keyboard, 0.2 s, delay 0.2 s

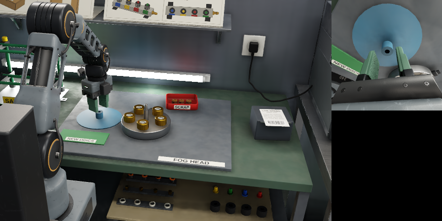R -219 634 1233, 1 100 0, 61 0 79, 38. Base. Camera 698, 1 47 88, 100 -3 0

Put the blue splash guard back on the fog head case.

> d1 f1 w1
